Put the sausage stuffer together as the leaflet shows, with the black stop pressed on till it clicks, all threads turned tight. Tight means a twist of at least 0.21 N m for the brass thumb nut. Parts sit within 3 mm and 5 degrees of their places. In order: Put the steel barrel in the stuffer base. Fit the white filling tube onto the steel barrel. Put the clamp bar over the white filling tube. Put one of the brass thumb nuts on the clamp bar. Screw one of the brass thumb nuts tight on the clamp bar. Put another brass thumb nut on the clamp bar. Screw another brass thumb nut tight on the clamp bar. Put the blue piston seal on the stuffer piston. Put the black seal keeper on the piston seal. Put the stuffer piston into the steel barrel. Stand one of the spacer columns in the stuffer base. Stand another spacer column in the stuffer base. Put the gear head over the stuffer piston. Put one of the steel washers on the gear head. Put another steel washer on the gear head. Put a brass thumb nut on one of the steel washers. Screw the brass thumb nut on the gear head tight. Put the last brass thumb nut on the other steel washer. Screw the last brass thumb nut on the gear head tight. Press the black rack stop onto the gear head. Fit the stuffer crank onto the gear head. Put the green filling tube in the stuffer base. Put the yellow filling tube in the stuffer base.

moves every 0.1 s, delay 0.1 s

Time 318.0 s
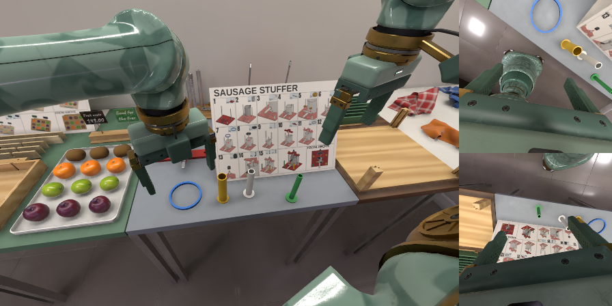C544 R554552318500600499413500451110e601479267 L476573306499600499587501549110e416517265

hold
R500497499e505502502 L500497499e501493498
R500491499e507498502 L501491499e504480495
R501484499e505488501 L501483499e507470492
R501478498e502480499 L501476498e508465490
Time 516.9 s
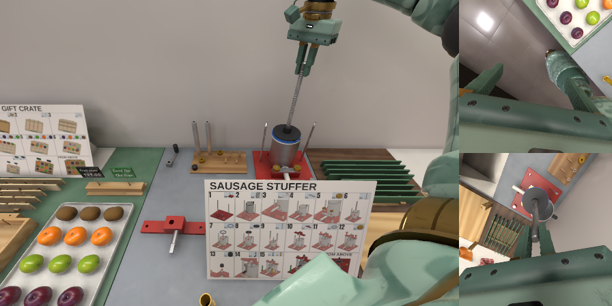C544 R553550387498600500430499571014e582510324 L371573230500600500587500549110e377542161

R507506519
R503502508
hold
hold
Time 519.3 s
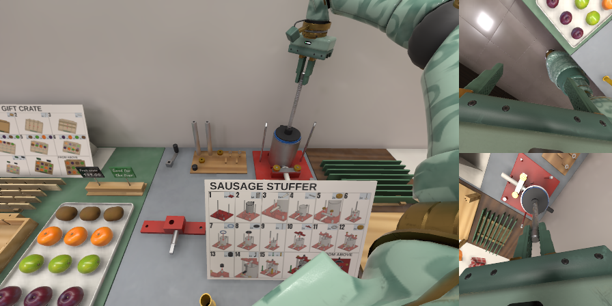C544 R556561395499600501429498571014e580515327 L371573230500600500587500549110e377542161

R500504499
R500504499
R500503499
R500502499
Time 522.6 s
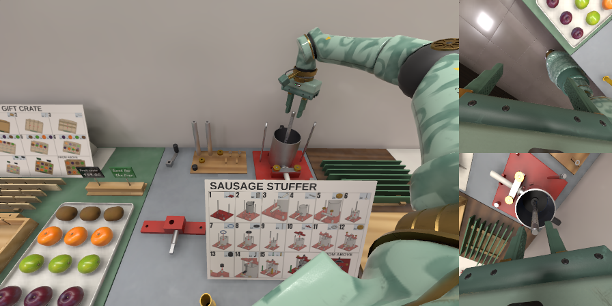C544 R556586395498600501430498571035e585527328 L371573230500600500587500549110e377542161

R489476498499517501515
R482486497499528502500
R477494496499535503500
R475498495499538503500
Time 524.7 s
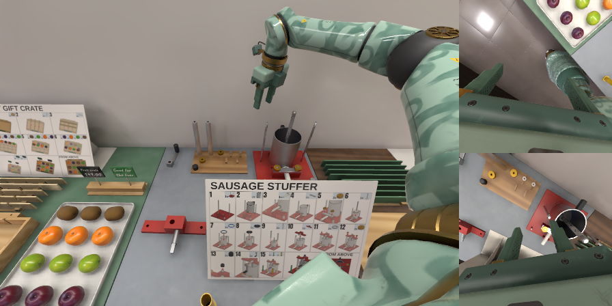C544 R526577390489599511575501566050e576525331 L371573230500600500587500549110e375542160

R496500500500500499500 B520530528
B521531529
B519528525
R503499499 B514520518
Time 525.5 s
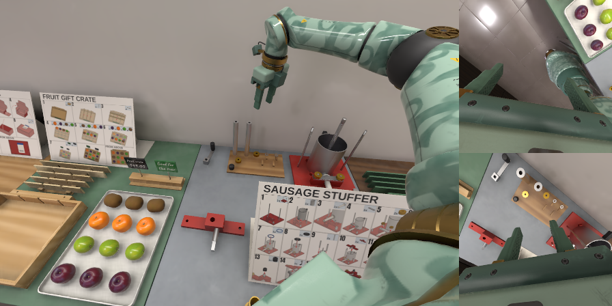C544 R526577390490599510575501566050e579525330 L371573230501600500587500549110e377542161

hold
R497499498500506500500
R498499497501513501500
R497499497502524501500
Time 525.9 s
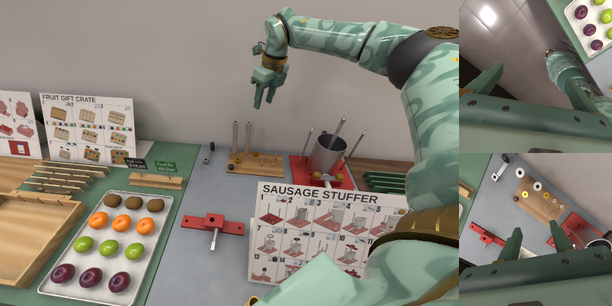C544 R526577390490599511579501561050e580525330 L371573230501600500587500549110e377542161

R495500498503534501500
R492503503503539501500
R492508509504541501500
R492515516504542501500
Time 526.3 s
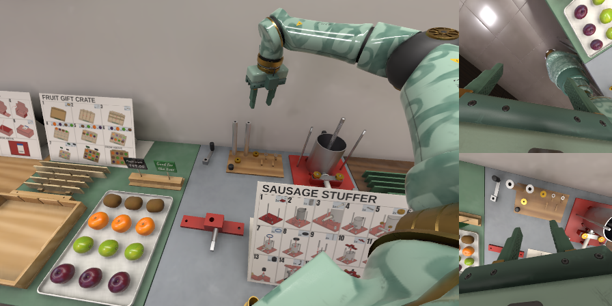C544 R524578390496598517599501517050e577526331 L371573230500600500587500549110e377542161

R491522521504542500500
R490530525503542500500
R490534526503541499500
R493532524503538498500
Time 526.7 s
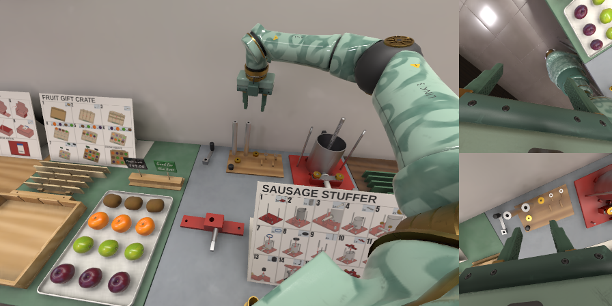C544 R520588400508598520590502457050e561532336 L371573230500600500587500549110e377542161

R496526520503533498500
R500517514502525499500
R502509508502516499500
R502503504
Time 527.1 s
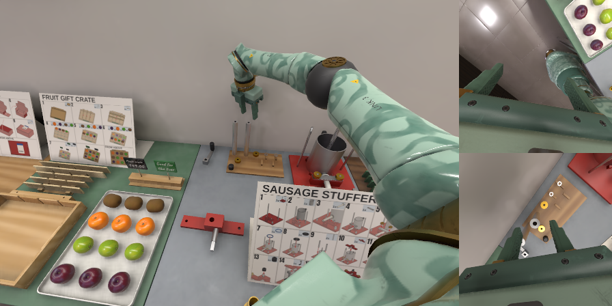C544 R519598407517597516564501423050e545539336 L371573230500600500587500549110e377542161

R501500501501502500500
R500499500
hold
R501499500
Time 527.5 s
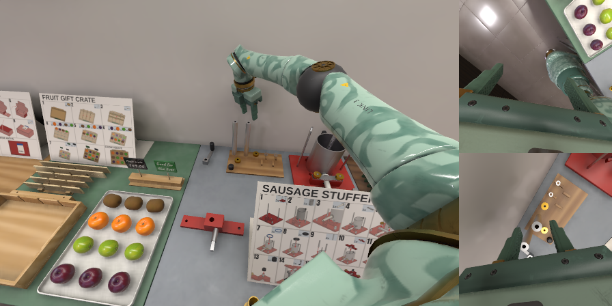C544 R519598408518597517561502420050e544539336 L371573230500600500587500549110e377542161

R506496499
R511494497
R519500497499500501500
R523508498
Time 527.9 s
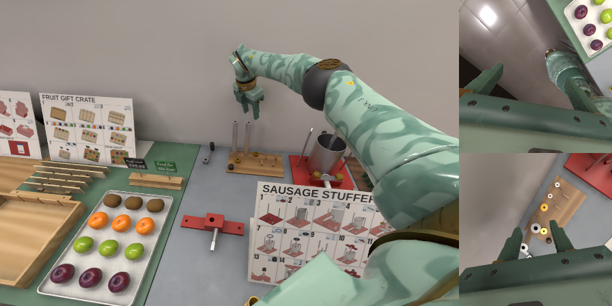C544 R522597407518597517561502421050e550538337 L371573230500600500587500549110e377542161

R521510500
R514507501
R507503501
hold
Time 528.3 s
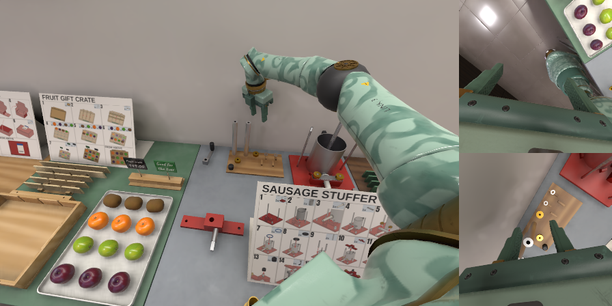C544 R529601408518597516561502421050e555539336 L371573230500600500587500549110e377542161

hold
R495499500
R487498499
R478498499
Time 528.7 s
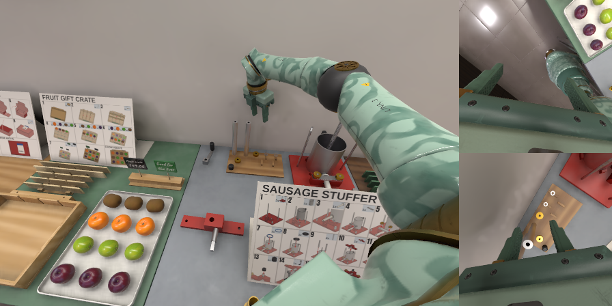C544 R528600408518597516561502421050e552539337 L371573230500600500587500549110e377542161

R472500499
R478511499
R488522499
R496526499
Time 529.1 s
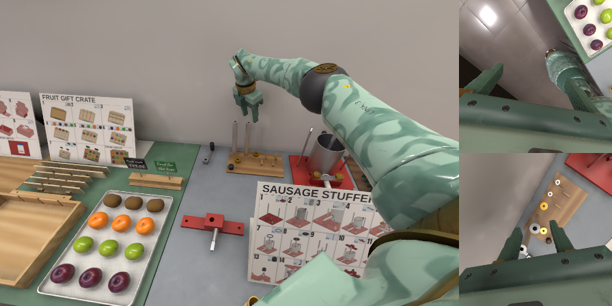C544 R519603408518597515561502421050e543543336 L371573230500600500587500549110e377542161

R499524499
R500519500
R500514500
R501508499
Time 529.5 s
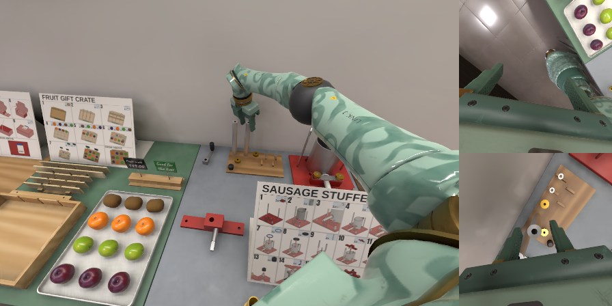C544 R518613407518597516561502420050e541548336 L371573230500600500587500549110e377542161

R501502500
hold
R500499500500499500460
R500499499500499500460
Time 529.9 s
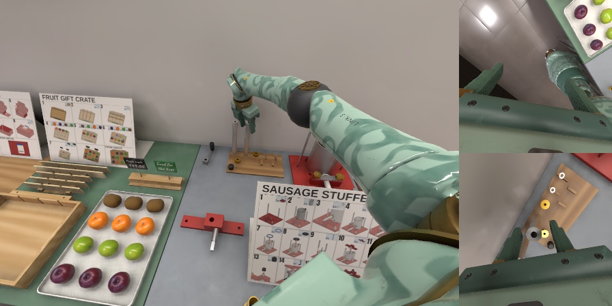C544 R518614408518597516561502421050e541548336 L371573230500600500587500549110e377542161

R500499500500500500460
R500500500500500500479
hold
hold
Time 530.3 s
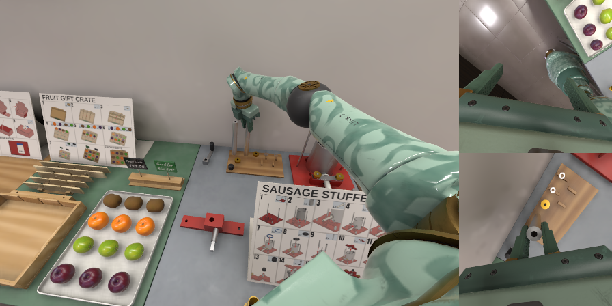C544 R518614408518597516561502421022e541548336 L371573230500600500587500549110e377542161

R500493500
R500485500
R501472499500501500500
R504463496500502500500
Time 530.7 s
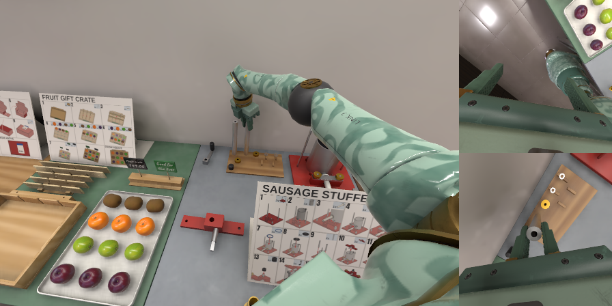C544 R518610407518597515561501421022e543544336 L371573230500600500587500549110e377542161

R515461486500507500500
R527465473500513500500
R538468465500516501500
R543469463500517501500
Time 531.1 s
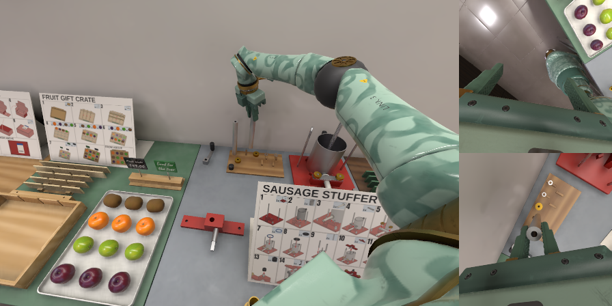C544 R525595400519597514551502414022e563533335 L371573230501600500587500549110e377542161

R546469465499516500500
R548470468499515500500
R550470471499515500500
R552470474499514500500
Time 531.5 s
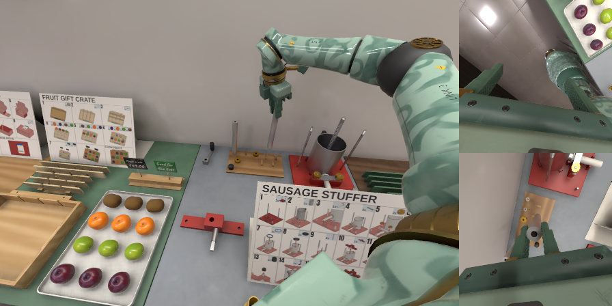C544 R545583385521597509531502405022e586527327 L371573230501600500587500549110e377542161

R553470477499512500500
R554470479499511499500
R555470482499511499500
R556471486499510500500
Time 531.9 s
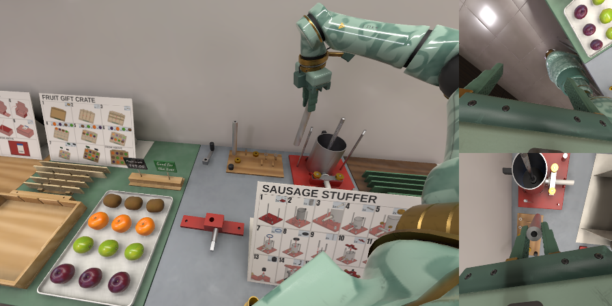C544 R567571376522597505515502401022e601526317 L371573230501600500587500549110e377542161

R556472491499509500500
R558473495499509499500
R558475503500509499500
R557478510500509499500
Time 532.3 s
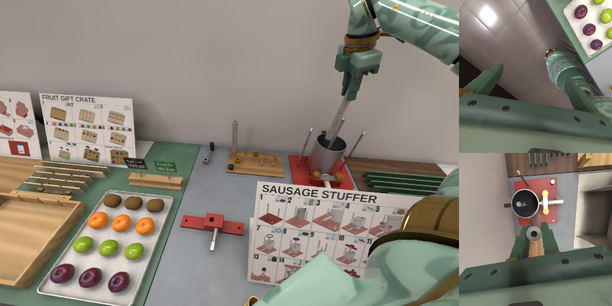C544 R590560373522598501502501400022e608526310 L371573230500600500587500549110e377542161

R552484517500508499500
R543490521500506499500
R530494519500504499500
R518496513500503499500
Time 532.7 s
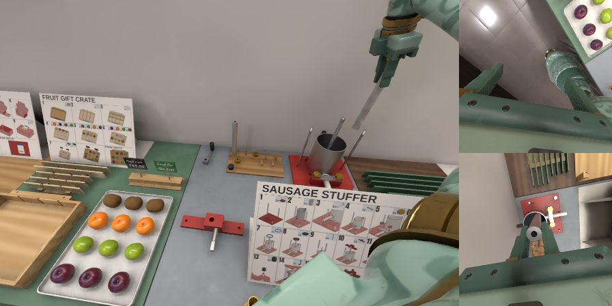C544 R610554380521598498491500400022e603521313 L371573230500600500587500549110e377542161

R508497506
R503498502501500499500
hold
hold
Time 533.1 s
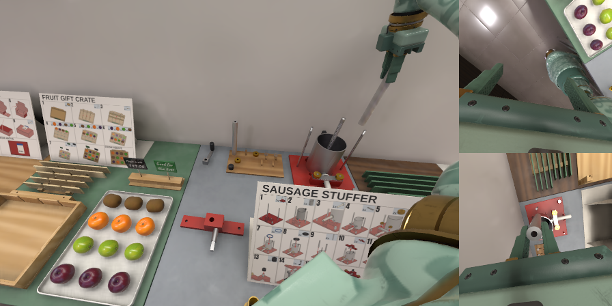C544 R613554383522597498490500401022e602521315 L371573230500600500587500549110e377542161

hold
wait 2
R500500500
hold
hold
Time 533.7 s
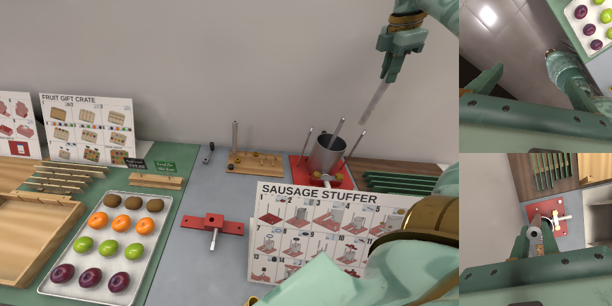C544 R613554383523597498490500401022e602521315 L371573230500600500587500549110e377542161

hold
R507501498
R513503496
R515506496
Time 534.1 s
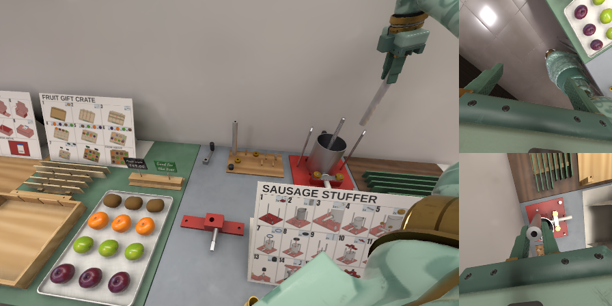C544 R616555382522597498490500401022e603522314 L371573230500600500587500549110e377542161

R512508497
R507506498
hold
hold
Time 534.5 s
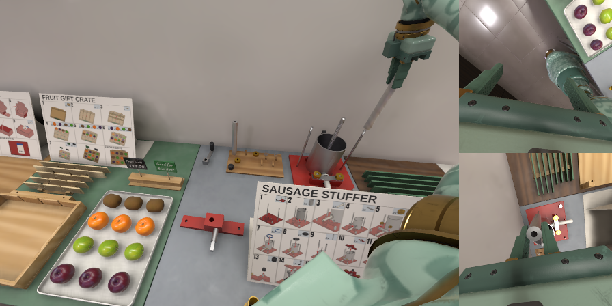C544 R619557382522597498490501401022e604523313 L371573230500600500587500549110e377542161

hold
R500500500
R500502500
R501504500
R501505499501500500500
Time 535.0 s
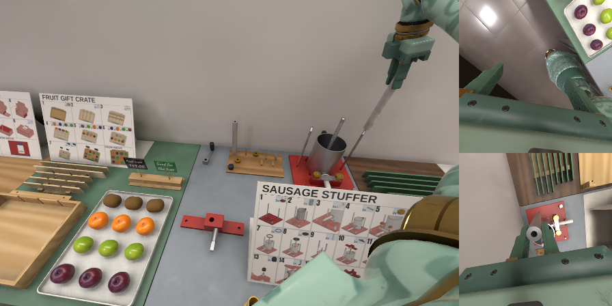C544 R619558382523597498490501401022e605524313 L371573230500600500587500549110e377542161

R500504498
R499502497501500500500
R499502496502500500500
R499503495
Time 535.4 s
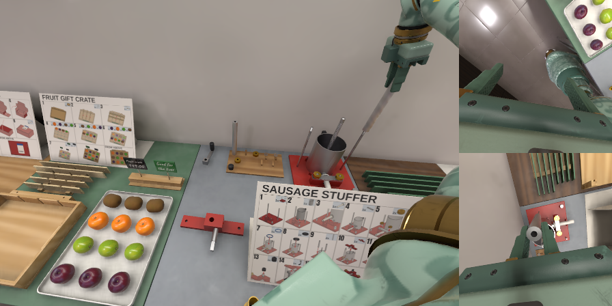C544 R619560381523597500490503401022e607526311 L371573230500600500587500549110e377542161

R500502495501500500500
R500502495501500500500
R499503495
R500504496
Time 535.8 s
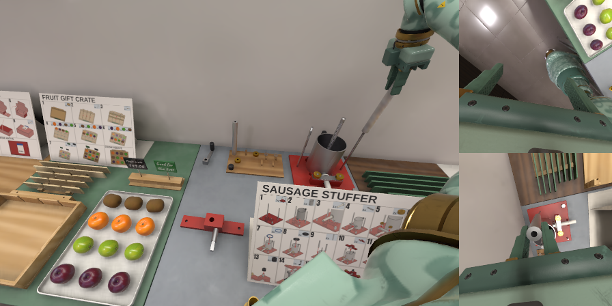C544 R619562379523597504490506401022e610529308 L371573230500600500587500549110e377542161

R500505497
R500506498
R500505499
R500503500
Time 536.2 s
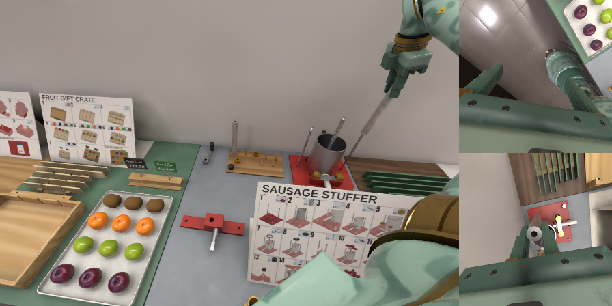C544 R619564379523597504490506401022e611530308 L371573230500600500587500549110e377542161

R500502502497500500500
R500502503496500500500
R500502503496500500500
R500502503
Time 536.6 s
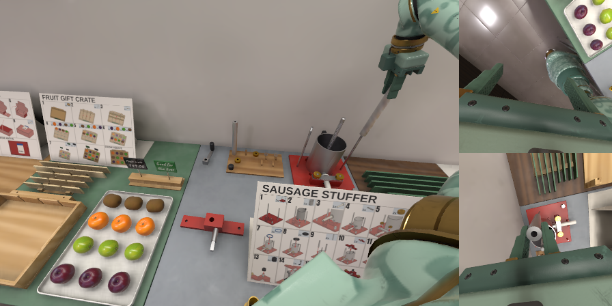C544 R619565381523597500490502401022e608528310 L371573230500600500587500549110e377542161

R500501502498500500500
hold
hold
hold
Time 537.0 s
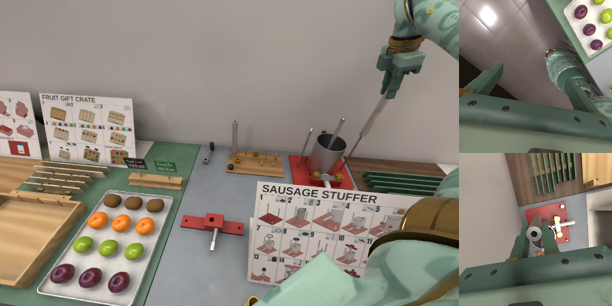C544 R619565381523597498490501401022e607527312 L371573230500600500587500549110e377542161

R500506500
R500514500
R501527499
R501537499
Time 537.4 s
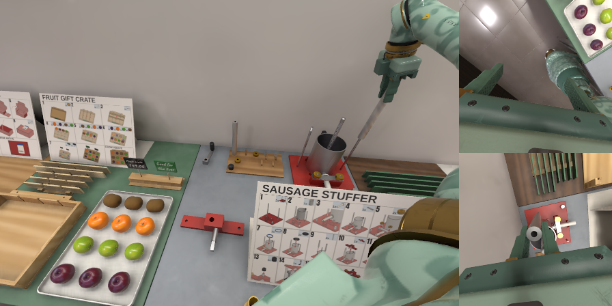C544 R619572382523597498490501401022e608530311 L371573230500600500587500549110e377542161

R501543499
R501545499
R501546499
R501546499500499499500
